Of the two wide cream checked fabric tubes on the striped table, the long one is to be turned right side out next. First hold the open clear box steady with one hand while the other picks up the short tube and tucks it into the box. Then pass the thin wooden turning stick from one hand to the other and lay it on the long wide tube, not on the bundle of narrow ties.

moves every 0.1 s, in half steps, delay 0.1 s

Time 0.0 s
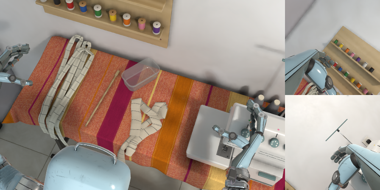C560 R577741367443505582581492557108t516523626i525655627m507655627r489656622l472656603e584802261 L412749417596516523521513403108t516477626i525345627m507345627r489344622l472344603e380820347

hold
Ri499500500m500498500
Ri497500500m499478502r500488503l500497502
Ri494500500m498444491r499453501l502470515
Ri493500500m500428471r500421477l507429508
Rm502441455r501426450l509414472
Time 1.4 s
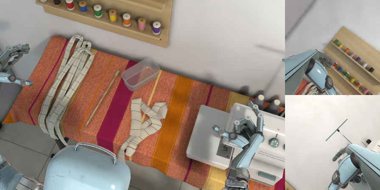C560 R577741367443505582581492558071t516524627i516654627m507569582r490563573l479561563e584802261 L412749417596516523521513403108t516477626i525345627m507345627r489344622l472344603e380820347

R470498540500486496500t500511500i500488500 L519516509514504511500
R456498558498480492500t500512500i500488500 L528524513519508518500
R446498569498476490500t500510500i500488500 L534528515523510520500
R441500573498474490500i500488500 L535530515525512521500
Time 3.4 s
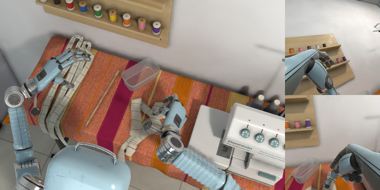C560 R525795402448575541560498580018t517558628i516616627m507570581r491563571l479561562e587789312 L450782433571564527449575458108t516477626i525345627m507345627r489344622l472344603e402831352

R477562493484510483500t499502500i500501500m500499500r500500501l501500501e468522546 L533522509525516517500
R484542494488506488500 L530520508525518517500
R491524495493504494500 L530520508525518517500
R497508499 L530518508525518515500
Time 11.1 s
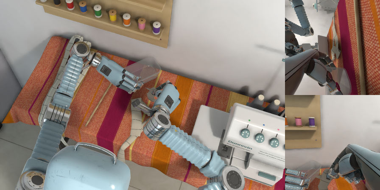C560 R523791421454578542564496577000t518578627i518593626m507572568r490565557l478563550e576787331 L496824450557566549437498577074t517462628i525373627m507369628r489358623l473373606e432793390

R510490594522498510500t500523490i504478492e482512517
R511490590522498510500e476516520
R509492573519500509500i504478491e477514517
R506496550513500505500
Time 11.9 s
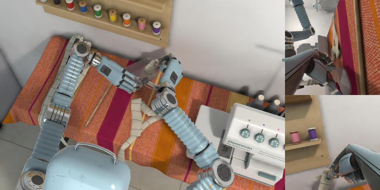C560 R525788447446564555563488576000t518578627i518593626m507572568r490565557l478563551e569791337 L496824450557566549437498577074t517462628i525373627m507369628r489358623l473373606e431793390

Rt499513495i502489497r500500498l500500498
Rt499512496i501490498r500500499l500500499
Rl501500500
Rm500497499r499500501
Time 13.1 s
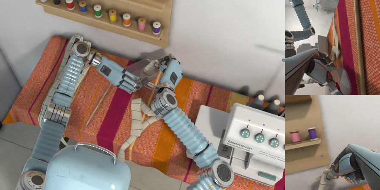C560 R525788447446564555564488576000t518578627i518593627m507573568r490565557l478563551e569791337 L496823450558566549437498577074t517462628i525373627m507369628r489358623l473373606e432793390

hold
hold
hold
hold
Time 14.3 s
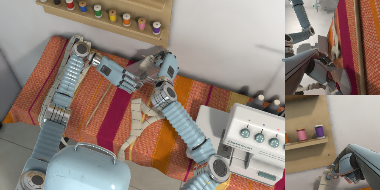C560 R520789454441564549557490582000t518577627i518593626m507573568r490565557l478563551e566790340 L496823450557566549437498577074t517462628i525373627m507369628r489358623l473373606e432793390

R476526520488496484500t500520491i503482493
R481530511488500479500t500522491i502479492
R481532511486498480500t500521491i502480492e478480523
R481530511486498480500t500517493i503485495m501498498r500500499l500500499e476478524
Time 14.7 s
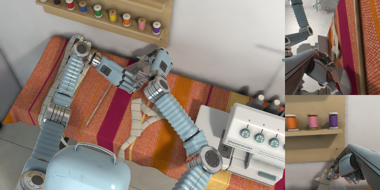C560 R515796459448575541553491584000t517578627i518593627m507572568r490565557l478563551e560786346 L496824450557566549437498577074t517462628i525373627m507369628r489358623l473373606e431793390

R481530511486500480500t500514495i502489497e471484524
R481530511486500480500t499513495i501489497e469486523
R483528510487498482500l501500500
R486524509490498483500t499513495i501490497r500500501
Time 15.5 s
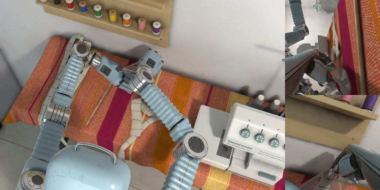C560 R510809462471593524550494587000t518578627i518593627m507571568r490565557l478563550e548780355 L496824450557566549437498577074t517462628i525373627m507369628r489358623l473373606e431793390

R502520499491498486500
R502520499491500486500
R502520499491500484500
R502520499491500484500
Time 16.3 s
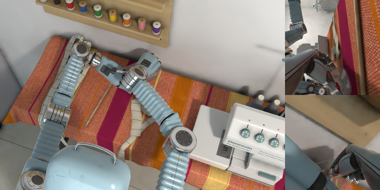C560 R512819462493599509547496588000t518578627i518593627m507571568r490565557l478563550e539778359 L496824450558566549437498577074t517462628i525373627m507369628r489358623l473373606e431793390

R500512500493500490500
R500506500
R501502497499500498500
hold
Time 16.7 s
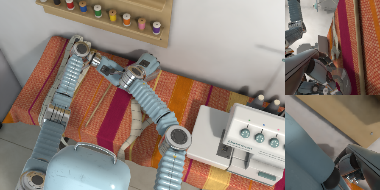C560 R513822462498600505547497588000t518578627i518593627m507571568r490565557l478563550e536778360 L496824450558566549437498577074t517462628i525373627m507369628r489358623l473373606e431793390

hold
Rt500512496
Rt499507498i501497499m500498501r500500502l501499503
Rt499498499i499508500m500497506r500499509l501499504
Rt499493500i498516501m501495510r500500509l502498510
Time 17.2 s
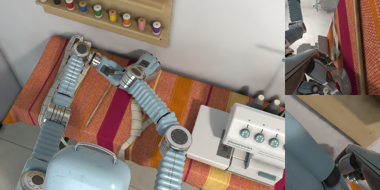C560 R513822461499600505547497588000t518577627i518593627m507572568r490564559l478562552e536778360 L496824450558566549437498577074t517462628i525373627m507369628r489358623l473373606e431793390

Rt498492500i497517501m501495510r500499510l501499505
Rt498496499i499510500m501497509
Ri500503500r500499504l501500502
Rm500501507r500500502l501500502
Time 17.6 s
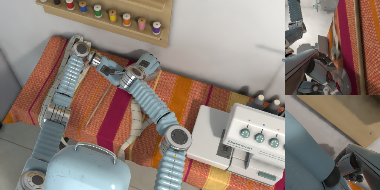C560 R513822461499600505547497588003t519570628i516610627m507568576r490563570l479561559e536778360 L496824450558566549437498577074t517462628i525373627m507369628r489358623l473373606e431793390

Rm500501503l501500502
Rt499500499m500500503l501500502
R500496500t499503498m500499501
R499482498m500499501l501500502
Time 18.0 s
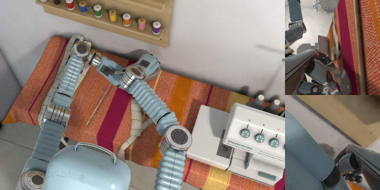C560 R513822462499600505547497588007t517567627i516610627m507570581r490563572l479561562e536778360 L496824450558566549437498577074t517462628i525373627m507369628r489358623l473373606e431793390

R497466493t499501499e511478499
R496452486503496501500
R501446482507492501500
R505456472513488505500
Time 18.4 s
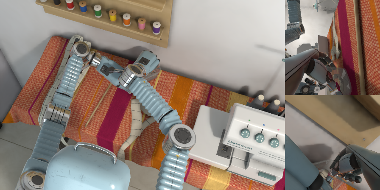C560 R512813460498600506545495589007t517567626i516610627m507570581r491563572l480560563e539774360 L496824450558566549437498577074t517462628i525373627m507369628r489358623l473373606e431793390

R507468464517482508500
R512478459519476509500
R513486457522476510500
R513488457525476511500
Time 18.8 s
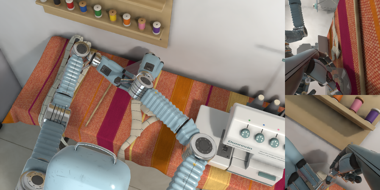C560 R514807452491598520532484593007t517567626i516610627m507570581r491563572l480560563e555776353 L496824450558566549437498577074t517462628i525373627m507369628r489358623l473373606e432793390

R513490457525474511500
R513490457524474509500e567520434
R513490457524474509500
R511490457522474510500
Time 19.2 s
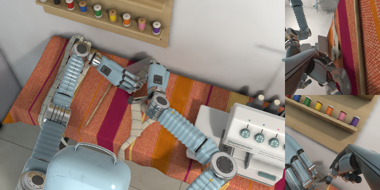C560 R516804444480591535515468593007t517567626i516610627m507570581r491563572l480560563e571782339 L496823450558566549437498577074t517462628i525373627m507369628r489358623l473373606e432793390

R511490457522476510500
R512490459522476510500
R512492464521478508500
R510494473516484506500
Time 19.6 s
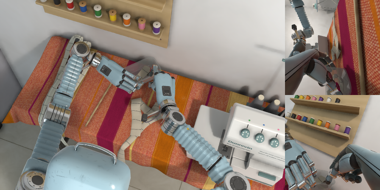C560 R518801435466583545501453588007t517567626i516610627m507570581r491563572l480560563e581787324 L496823450558566549437498577074t517462628i525373627m507369628r489358623l473373606e431793390

R506498484509490505500
R500498491504494505500
R501500497
hold
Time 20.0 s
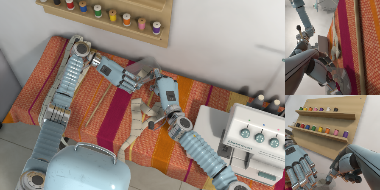C560 R519800432460578548497447585007t517567626i516610627m507570581r491563572l480560563e583791318 L496823450558566549437498577074t517462628i525373627m507369628r489358623l473373606e432793390

Rt500501500
hold
Rt500496501i500506501m499501504r500500501
Rt500484503i499521503m498509522r499502512l501499505
Rt500471503i503528502m498544544r497525542l501507534
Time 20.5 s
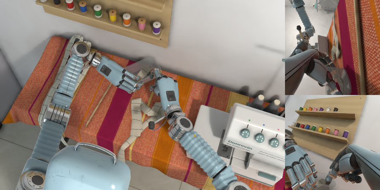C560 R519800432460579548497447585011t517565627i516614628m506570584r491563573l480560563e583791318 L496824450558566549437498577074t517462628i525373627m507369628r489358623l473373606e431793390

Rt500463499i506532499m500570541r497568551l497542554
Rt500475498i505520497m501573521r497580535l490584538
Rt499481496i503514497r500558509l491584505
Ri504507499m501520497r502524498
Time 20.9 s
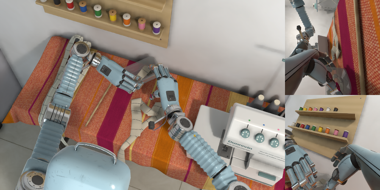C560 R519800432460579548497447585102t517529628i522650628m506644630r487634627l474623620e583791318 L496824450558566549437498577074t517462628i525373627m507369628r489358623l473373606e431793390

Ri503503500r502515496l500518488
Rl501506495
R498498496502500499500t499506502i500493500m500493500r500496498l501496501 Lt500498500i500502500m500502500
R494496487503496497500t500523502i500488500m500488500r500489499l501485502 Lt500499500i500501500m500501500
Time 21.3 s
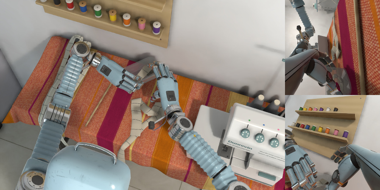C560 R519800432460578548497447585108t517522626i525655628m506655627r489654623l472654604e583791318 L496824450558566549437498577074t517462628i525373627m507369628r489358623l473373606e431793390

R488494475506492495500t500520501i500489500m500488500r500489500 Lt500501502i500499500m500499500r500499500l500499500
R481490458510486493500i500489500m500488500r500488500l500489499 Lt500502501i500496500m500497500r500496500l500496500
R474486444514482491500t500503499i500488500m500488500r500488500l500489499 Lt500505500i500493500m500493500r500494500l500493500
R470484435517480490500i500488500m500488500r500488500l500488500 Lt500515497i500482500m500482500r500491500l500478500
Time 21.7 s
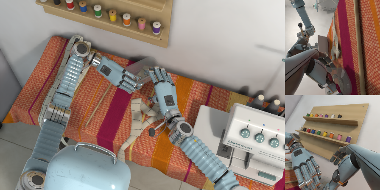C560 R515799425460577549488442581080t516543628i525639628m506639627r489637623l473637606e585791314 L496824450558566549437498577078t517464629i525370627m507367628r489355623l473371606e432793390

R468484426519478489500t500501498i500488500m500488500r500488500l500488500 L497496499t499514497i500483500r500495500l500478499
R469484422518478487500t500504499i500488500m500488500r500488500l500488500 L491484495i500487499r500498500l499483496
R469486422516478488500t500509500i500488500m500488500r500488500l500488500 L481468487t500497501i500504499m500504499r500504500l500503501
R471488427516480488500t500512500i500488500m500488500r500488500l500489500 L466450478496498502500t500485501i500505500m500504500l500507501
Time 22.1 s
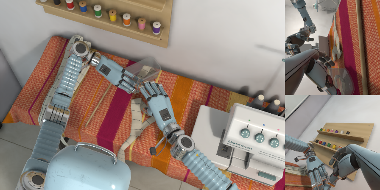C560 R509795409459574554470434568063t516544628i525623628m506623627r489622622l473620606e588793304 L495821450557566549437498577108t516478626i525352627m507350628r489349623l472346604e431794389

R476488434516482491500t500511500i500488500m500488500r500488500l500495500 L459444473494496505500t500487500i500505500m500505500r500504500
R482492451510486493500t500512499i500490500m500490500r500495500l500496500 L460456470487490510500i500506500m500505500r500504500l500504499
R488496470507492497500t500512499i500495500m500495500r500496500 L466476469478484515500t500500499i500505500r500504500l500505500
R494498487504496498500t500511499i500497500m500497500 L471490471474484516500t500499498i500505500m500505500r500505500l500505500
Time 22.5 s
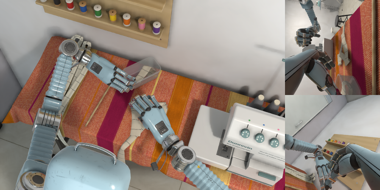C560 R504793396458571556458430557034t516558627i525609628m506609627r489610622l473611606e590793295 L486811443550573547432500573089t516466629i525361627m507358627r489355623l472356606e422798387

Rt500510501 L475496474474484516500t500497499i500506500m500505500r500505500l500505500
Rt500504500 L477500478476484515500t500497500m500505500r500505500l500505500e472502495
Rt500503501 L478502481476484515500t500495500i500505500m500505500r500505500l500505500e467496495
Rt500502500 L477504484474482516500i500506500m500505500r500505500l500504500
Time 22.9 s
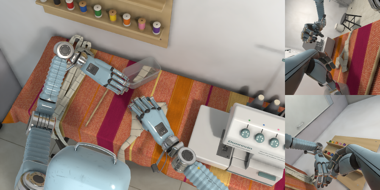C560 R504793395457571556457429556022t516569628i525607628m506607627r489608622l473610606e590793294 L480811438534586538423503563080t516463627i525368627m507364627r489361623l473363607e416801385

Rt499500500 L478508486474482516500t500495500m500505500r500505500l500504500
Rt499498500 L479510488477484517500t500495500i500506500m500505500r500505500l500504500e478492499
Rt500498499 L480510490477484517500t500495500i500505500m500505500r500505500l500504500e474486501
R499498498 L479512492478486515500t500495500i500505500m500505500r500505500l500504500e480490500
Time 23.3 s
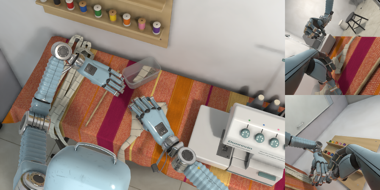C560 R504793396457571556457429556021t516570628i525607628m506607627r489608622l473610606e590793294 L474814434518595524414503551066t516455628i525375627m507370627r489367622l473369607e411799385

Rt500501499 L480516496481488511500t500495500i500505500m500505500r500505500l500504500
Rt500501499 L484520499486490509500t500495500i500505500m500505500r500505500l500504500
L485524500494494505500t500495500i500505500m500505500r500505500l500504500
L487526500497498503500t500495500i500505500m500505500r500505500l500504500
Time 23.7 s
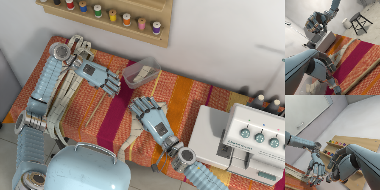C560 R504793395457571556457429556020t516571626i525607628m506607627r489608622l473610606e590793294 L469819433508599513410502543051t516448628i525382627m507377627r489375622l472374606e408799384

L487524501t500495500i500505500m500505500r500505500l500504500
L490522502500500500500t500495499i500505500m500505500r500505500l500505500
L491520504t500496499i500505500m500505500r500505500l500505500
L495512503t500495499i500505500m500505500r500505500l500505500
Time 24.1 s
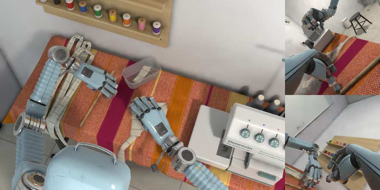C560 R504793395457571556457429556020t516571626i525607628m506607627r489608622l473610606e590793294 L467823433507599512410502543040t517442627i525387627m507383627r489380622l472379606e407800383

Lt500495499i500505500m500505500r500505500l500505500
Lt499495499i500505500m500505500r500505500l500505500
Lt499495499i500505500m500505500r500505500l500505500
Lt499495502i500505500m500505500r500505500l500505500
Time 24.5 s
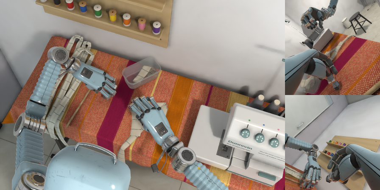C560 R504793395457571556457429556020t516571626i525607628m506607627r489608622l473610606e590793294 L467824434507599512410502543026t516434626i525393627m506389627r489386622l472386606e407800383

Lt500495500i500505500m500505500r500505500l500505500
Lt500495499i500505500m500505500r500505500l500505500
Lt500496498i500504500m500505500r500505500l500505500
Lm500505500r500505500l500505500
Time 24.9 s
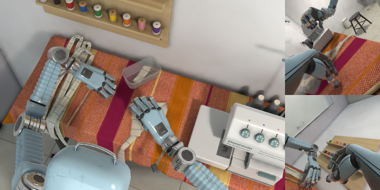C560 R504793395457571556457429556020t516571626i525607628m506607627r489608622l473610606e590793294 L467824434507599512410502543014t516428627i525400627m506395627r489393623l472392606e407800383

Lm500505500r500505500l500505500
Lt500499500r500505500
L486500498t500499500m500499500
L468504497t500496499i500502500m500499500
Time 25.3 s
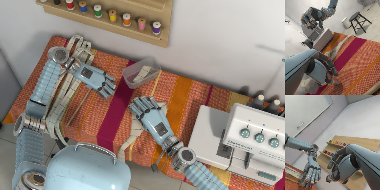C560 R504793395457571556457429556020t516571626i525607628m506607627r489608622l473610606e590793294 L467824434507599512410502543007t516425627i525401627m506401627r489399623l472398606e407800383

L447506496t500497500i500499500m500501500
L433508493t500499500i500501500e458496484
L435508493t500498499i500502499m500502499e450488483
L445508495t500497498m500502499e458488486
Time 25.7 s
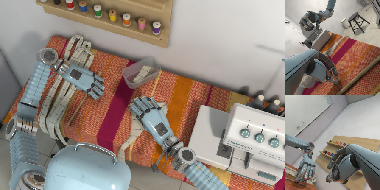C560 R504793395457571556457429556020t516571626i525607628m506607627r489608622l473610606e590793294 L454826432508599512410502543004t516422626i525402627m506401627r489400623l472398606e400800381

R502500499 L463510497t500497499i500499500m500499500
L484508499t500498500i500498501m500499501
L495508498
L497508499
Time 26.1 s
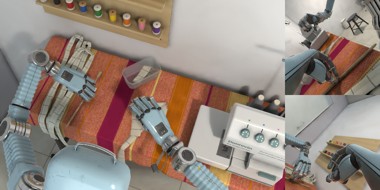C560 R504793395457571556457429556020t516571626i525607628m506607627r489608622l473610606e590793294 L447828432508599512410502543001t516419625i525402627m506401627r489400623l472398606e394799378

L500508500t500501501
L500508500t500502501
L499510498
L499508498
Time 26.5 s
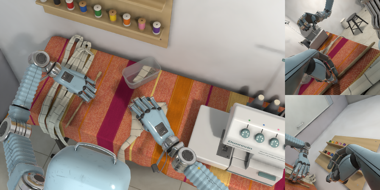C560 R504793395457571556457429556020t516571626i525607628m506607627r489608622l473610606e590793294 L447830432508599512410502543003t516420626i525402627m506401627r489400623l472398606e394800378

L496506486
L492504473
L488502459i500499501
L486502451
